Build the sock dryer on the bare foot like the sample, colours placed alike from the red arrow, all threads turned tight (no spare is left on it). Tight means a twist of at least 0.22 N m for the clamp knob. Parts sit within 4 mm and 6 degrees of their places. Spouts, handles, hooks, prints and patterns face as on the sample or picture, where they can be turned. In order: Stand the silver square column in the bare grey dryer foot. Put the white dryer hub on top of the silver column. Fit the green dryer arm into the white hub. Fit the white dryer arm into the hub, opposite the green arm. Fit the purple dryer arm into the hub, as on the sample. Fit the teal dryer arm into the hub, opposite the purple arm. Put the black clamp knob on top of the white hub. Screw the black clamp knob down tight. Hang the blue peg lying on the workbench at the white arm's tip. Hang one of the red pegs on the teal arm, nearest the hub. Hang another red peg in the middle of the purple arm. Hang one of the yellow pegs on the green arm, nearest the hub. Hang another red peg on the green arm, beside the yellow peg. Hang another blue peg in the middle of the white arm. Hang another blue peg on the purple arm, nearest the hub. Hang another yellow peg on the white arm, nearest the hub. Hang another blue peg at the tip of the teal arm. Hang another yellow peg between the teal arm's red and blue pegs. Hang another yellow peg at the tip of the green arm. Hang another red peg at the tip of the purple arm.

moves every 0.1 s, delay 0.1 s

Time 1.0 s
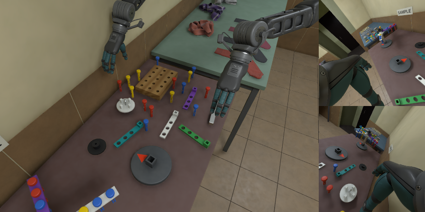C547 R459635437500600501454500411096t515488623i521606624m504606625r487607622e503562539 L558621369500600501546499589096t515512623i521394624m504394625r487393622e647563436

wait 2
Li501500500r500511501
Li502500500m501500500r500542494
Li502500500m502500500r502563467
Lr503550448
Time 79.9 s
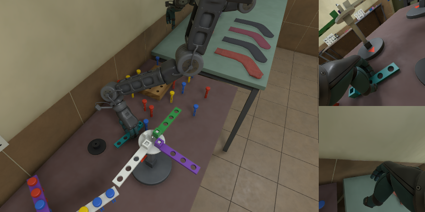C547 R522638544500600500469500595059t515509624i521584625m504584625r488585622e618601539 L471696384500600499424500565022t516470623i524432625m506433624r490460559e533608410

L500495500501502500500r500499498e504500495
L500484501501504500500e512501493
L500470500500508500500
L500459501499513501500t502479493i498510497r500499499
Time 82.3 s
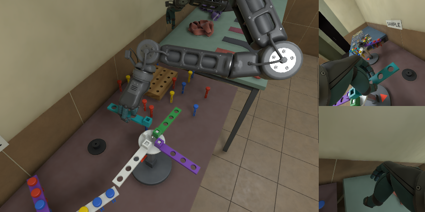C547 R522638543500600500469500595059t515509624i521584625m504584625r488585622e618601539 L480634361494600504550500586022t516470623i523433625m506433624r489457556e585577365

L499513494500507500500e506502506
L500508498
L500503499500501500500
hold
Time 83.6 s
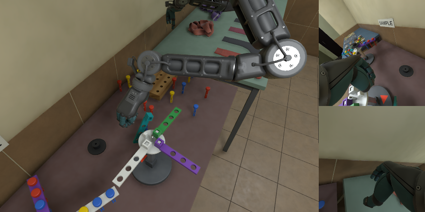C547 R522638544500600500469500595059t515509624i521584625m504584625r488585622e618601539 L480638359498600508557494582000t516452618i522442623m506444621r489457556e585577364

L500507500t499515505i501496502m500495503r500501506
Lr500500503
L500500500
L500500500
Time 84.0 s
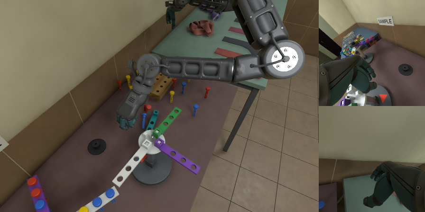C547 R522638544500600500469500595059t515509624i521584625m504584625r488585622e618601539 L479640359499600508557494582014t515468624i524438625m506438625r490460565e585578365

hold
hold
hold
hold
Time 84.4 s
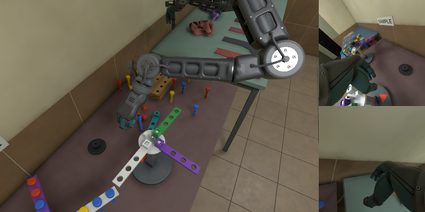C547 R522638544500600500469500595059t515509624i521584625m504584625r488585622e618601539 L479640359499600508557494582016t515469624i524438625m506438625r490460566e585578365

hold
hold
hold
hold
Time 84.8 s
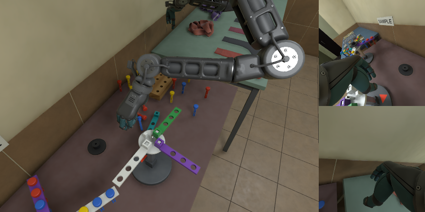C547 R522638544500600500469500595059t515509624i521584625m504584625r488585622e618601539 L479640359499600508557494582016t515469624i524438625m506438625r490460566e585578365

hold
B500498500
B498492500
B496481500
B494468499
B492455499
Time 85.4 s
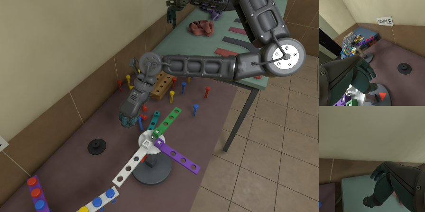C547 R525638549500600500469500595059t515509624i521584625m504584625r488585622e621601545 L482640365499600508557494582016t515469624i524438625m506438625r490460566e588578371

B490445499
B489438500
B488434499
B487432499
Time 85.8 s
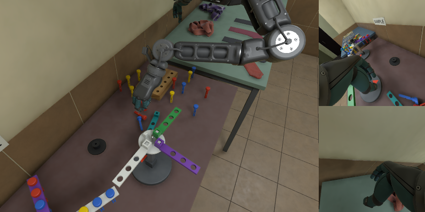C547 R536638571500600500469500595059t515509624i521584625m504584625r488585622e632601566 L493640387499600508558494582016t515469624i524438625m506438625r490460566e599578392

B488432499
B489435499
B489441499
B490449499
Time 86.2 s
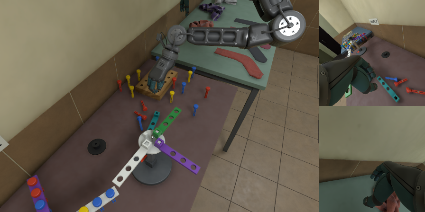C547 R549637595500600500470500595059t515509624i521584625m504584625r488585622e645601590 L505640412499600508558494581016t515469624i524438625m506438625r490460566e611578416

B493458500
B495470500
B497483500
hold
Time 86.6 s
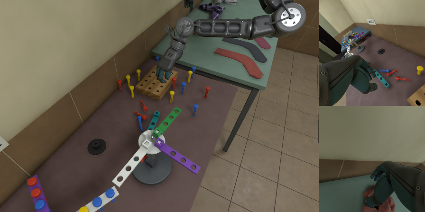C547 R555638608500600500470500595059t515509624i521584625m504584625r488585622e651601602 L512641424499600508558494581016t515469624i524438625m506438625r490460566e617578428

hold
hold
hold
hold
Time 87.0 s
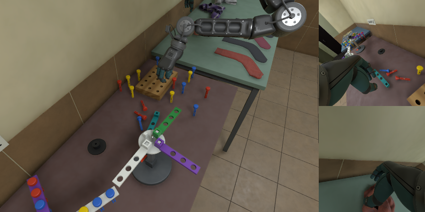C547 R555638607500600500470500595059t515509624i521584625m504584625r488585622e651601602 L511640423499600508558494581016t515469624i524438625m506438625r490460566e617578428

hold
hold
L500491496500497500500
L499483492500493500500t500505500i500494500m500494500
L498483486500488500500t500510500i500489500m500489500
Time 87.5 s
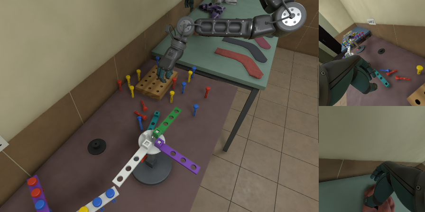C547 R555638607500600500470500595059t515509624i521584625m504584625r488585622e651601602 L511638422498600508556494583016t515469624i524438625m506438625r490460566e617578428

L497491482499484500500
L497500481499481499500t500506500e485514504
L496505483499480499500e483515504
L496510486499481499500e482516506
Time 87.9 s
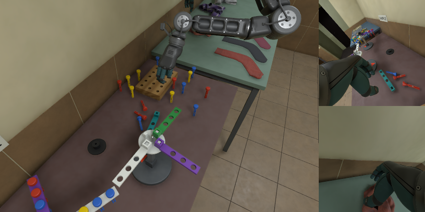C547 R555638607500600500470500595059t515509624i521584625m504584625r488585622e651601602 L510635415497600507536494593036t515479624i524427625m506427625r490460566e612583430

L496514489499481500500e481518509
L496517493499481500500e481518510
L496519496499481499500e479518511
L496520498499480499500e479518513
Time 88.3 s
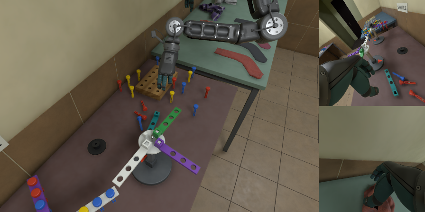C547 R555638607500600500470500595059t515509624i521584625m504584625r488585622e651601602 L509641411496600505510496599037t515479625i524427625m506427625r490460566e604590433

L497521500499480499500e479517514
L497521501500481499500
L497521502500481499500
L498521503499481499500
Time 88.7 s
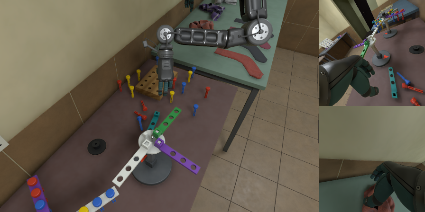C547 R555638607500600500470500595059t515509624i521584625m504584625r488585622e651601602 L508649411496600503482496598037t515479625i524427625m506427625r490460566e595597439

L499521504499481499500
L499520504499481499500
L498520504500481500500
L498520504500481500500
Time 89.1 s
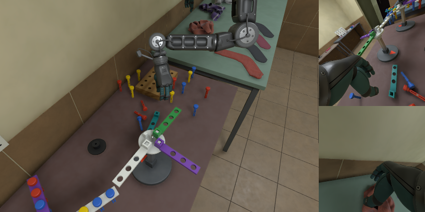C547 R555638607500600500470500595059t515509624i521584625m504584625r488585622e651601602 L507658412497600501456498590037t515479625i524427625m506427625r490460566e587602447

L498521504500480499500e477508514
L498521503500480499500
L497520503500481499500
L497520503500481499500
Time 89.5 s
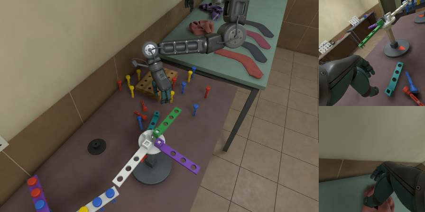C547 R555638607500600500470500595059t515509624i521584625m504584625r488585622e651601602 L506666413497600501433498575037t515479625i524427625m506427625r490460566e577605452

L497521503500481499500
L497522502500481499500
L497522501500481499500
L496524501500481499500
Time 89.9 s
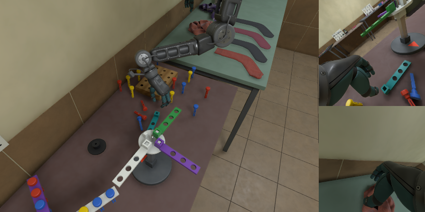C547 R555638607500600500470500595059t515509624i521584625m504584625r488585622e651601602 L505675414499600500416499554037t515479625i524427625m506427625r490460566e566606457

L496525501500482499500
L497524501500486499500
L498520501500490500500
L499513500500495500500
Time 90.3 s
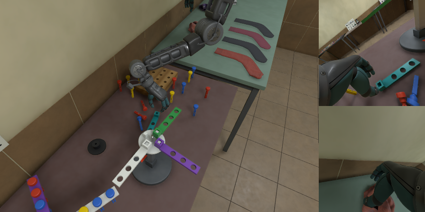C547 R555638607500600500470500595059t515509624i521584625m504584625r488585622e651601602 L504685414500600501406500534037t515479625i524427625m506427625r490460566e555604459

hold
hold
L500500500
hold
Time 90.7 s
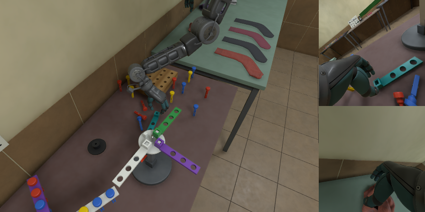C547 R555638607500600500470500595059t515509624i521584625m504584625r488585622e651601602 L504687414500600501405500531037t515479625i524427625m506427625r490460566e554603459

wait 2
L499507499
L498514498499500501500
L498518498
L499516499
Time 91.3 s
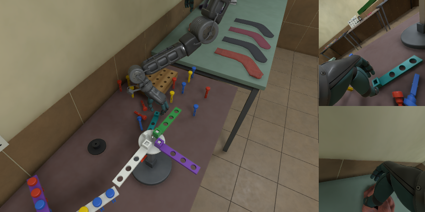C547 R555638607500600500470500595059t515509624i521584625m504584625r488585622e651601602 L503690414499600500405499531037t515479625i524427625m506427625r490460566e551602458

L500510500
hold
hold
Lt500493500i500506500m500506500
